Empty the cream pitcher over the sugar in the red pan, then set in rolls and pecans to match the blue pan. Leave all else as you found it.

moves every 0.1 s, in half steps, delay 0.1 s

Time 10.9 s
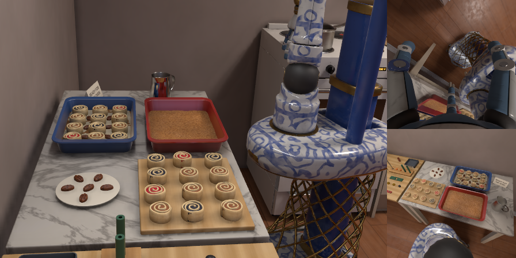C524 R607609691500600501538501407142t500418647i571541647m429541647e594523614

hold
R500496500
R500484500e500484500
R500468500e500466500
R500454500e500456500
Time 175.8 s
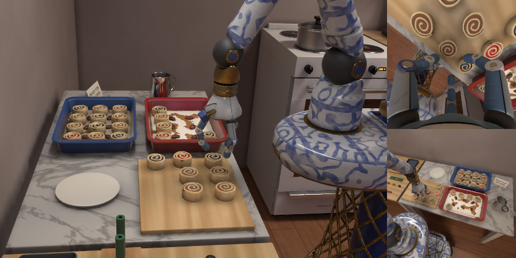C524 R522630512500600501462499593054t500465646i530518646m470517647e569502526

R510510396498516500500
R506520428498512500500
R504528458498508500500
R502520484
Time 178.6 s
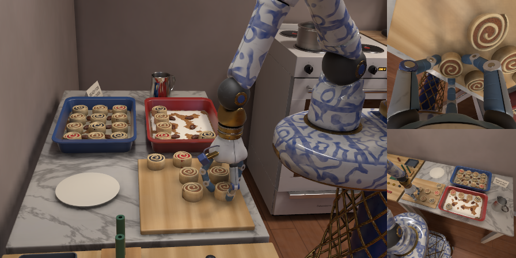C524 R524647492500600500473500596045t500469646i527515646m473515646e559513508

R500488500
R500472502i498499500
R500448502
R498432516t500502499m502499499
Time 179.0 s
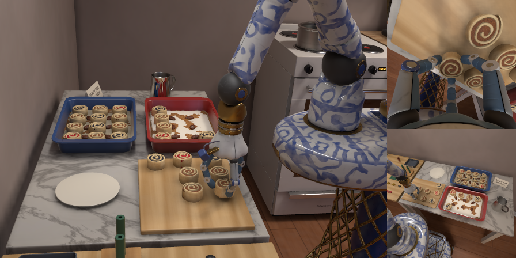C524 R524643492500600500473500596042t500471647i525514646m475515646e561511509

R494430554500496498500
R490444594500492498500
R486468618502490500500
R486488628502490500500
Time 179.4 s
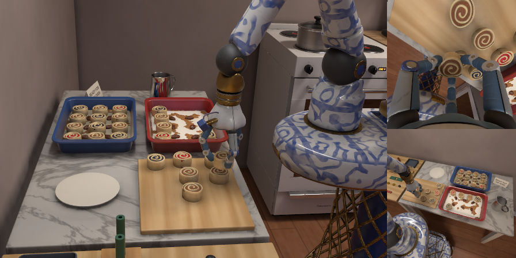C524 R522630506500600499469501595041t500471646i525514646m475515646e569503520

R486498630500488498500
R486502632500488498500
R486500632502490500500
R486500632502490500500
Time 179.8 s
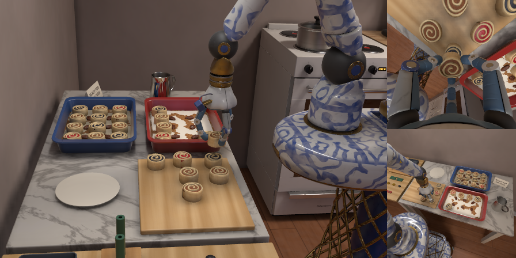C524 R520630534500600499461501592041t500471646i525514646m475515646e568501532

R484500632502488500500
R484500632502488500500
R486500630502488500500
R486502624502490500500
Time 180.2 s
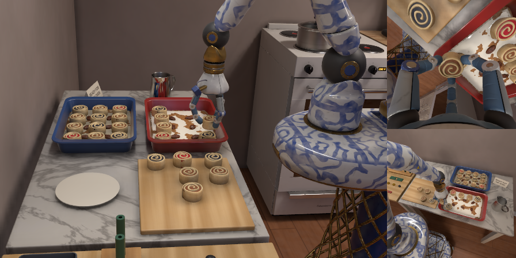C524 R517630562500600499454501589041t500471646i525514646m475515646e564503543

R488506612502492500500
R490512592502492500500
R494520560
R496522532502496502500
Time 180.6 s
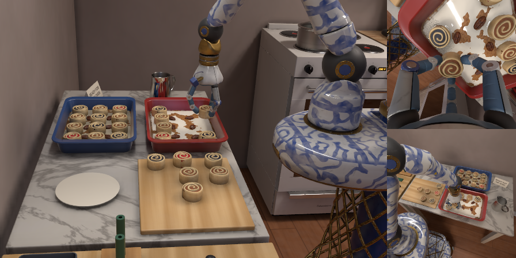C524 R515631584501600500448501586041t500471646i525514646m475515646e559507554

R498514512
hold
hold
hold
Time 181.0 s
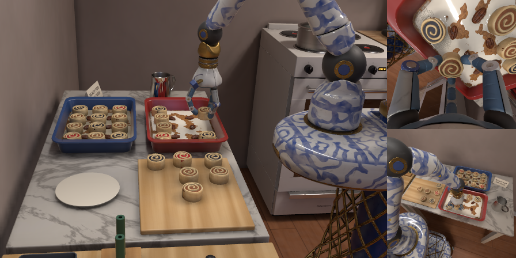C524 R514634587500600500447500585041t500471646i525514646m475515646e557509556

hold
hold
R500502500
R498518500
